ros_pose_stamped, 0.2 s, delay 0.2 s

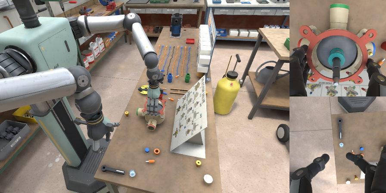R 453 -300 291, 1 1 -100, -1 100 1, 36, tips 0 -28 145, 23 99 133, 0 26 147, -23 101 131. L 576 116 139, 2 1 -100, 3 100 1, 126, tips 0 72 146, 23 -70 147, 0 -74 146, -23 -70 148. Base. Camera 722 -619 857, -21 73 -65, 97 23 -5
right_pose: {position: {x: 0.4527, y: -0.2999, z: 0.2913}, orientation: {x: -0.007, y: 1.000, z: 0.003, w: 0.003}}
right_gripper: {position: 0.0363}
right_thumb: {thumb_x: 0.0000, thumb_y: -0.0279, thumb_z: 0.1449}
right_index: {index_x: 0.0230, index_y: 0.0987, index_z: 0.1326}
right_middle: {middle_x: 0.0000, middle_y: 0.0261, middle_z: 0.1467}
right_ring: {ring_x: -0.0230, ring_y: 0.1010, ring_z: 0.1307}
left_pose: {position: {x: 0.5760, y: 0.1164, z: 0.1387}, orientation: {x: 0.015, y: 1.000, z: 0.003, w: 0.008}}
left_gripper: {position: 0.1261}
left_thumb: {thumb_x: 0.0000, thumb_y: 0.0718, thumb_z: 0.1456}
left_index: {index_x: 0.0230, index_y: -0.0704, index_z: 0.1473}
left_middle: {middle_x: 0.0000, middle_y: -0.0744, middle_z: 0.1458}
left_ring: {ring_x: -0.0230, ring_y: -0.0700, ring_z: 0.1479}
base: {forward: 0.0000, left: 0.0000, turn_left: 0.000}

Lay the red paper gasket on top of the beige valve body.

right_pose: {position: {x: 0.4528, y: -0.2999, z: 0.2913}, orientation: {x: -0.007, y: 1.000, z: 0.002, w: 0.003}}
right_gripper: {position: 0.0361}
right_thumb: {thumb_x: 0.0000, thumb_y: -0.0276, thumb_z: 0.1448}
right_index: {index_x: 0.0230, index_y: 0.1028, index_z: 0.1286}
right_middle: {middle_x: 0.0000, middle_y: 0.0267, middle_z: 0.1467}
right_ring: {ring_x: -0.0230, ring_y: 0.1032, ring_z: 0.1285}
left_pose: {position: {x: 0.5768, y: 0.1161, z: 0.1276}, orientation: {x: 0.015, y: 1.000, z: 0.003, w: 0.008}}
left_gripper: {position: 0.1139}
left_thumb: {thumb_x: 0.0000, thumb_y: 0.0646, thumb_z: 0.1486}
left_index: {index_x: 0.0230, index_y: -0.0669, index_z: 0.1485}
left_middle: {middle_x: 0.0000, middle_y: -0.0700, middle_z: 0.1474}
left_ring: {ring_x: -0.0230, ring_y: -0.0678, ring_z: 0.1486}
